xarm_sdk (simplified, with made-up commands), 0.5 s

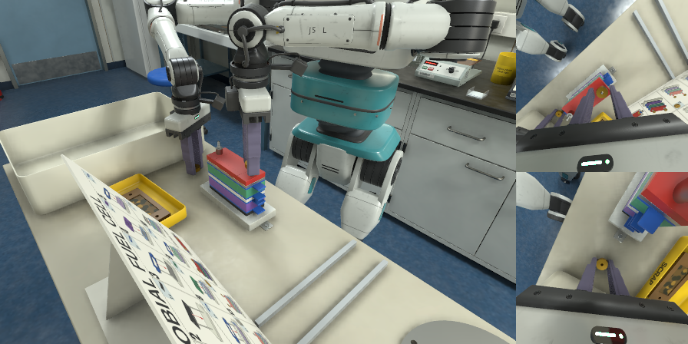R 411 -249 15, 0 0 -100, 99 16 0, 26. L 471 -19 142, 0 0 -100, 71 70 0, 37. Base. Camera 930 305 499, -69 -46 -56, -56 83 1
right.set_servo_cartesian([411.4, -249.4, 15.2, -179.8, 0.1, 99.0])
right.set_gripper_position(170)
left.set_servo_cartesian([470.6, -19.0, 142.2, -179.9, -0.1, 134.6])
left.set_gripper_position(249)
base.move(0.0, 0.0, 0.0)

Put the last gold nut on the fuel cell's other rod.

right.set_servo_cartesian([411.7, -249.6, 100.3, -180.1, 0.1, 102.5])
right.set_gripper_position(88)
left.set_servo_cartesian([470.3, -18.2, 142.0, -180.1, -0.1, 197.2])
base.move(-0.1, 0.0, 0.0)
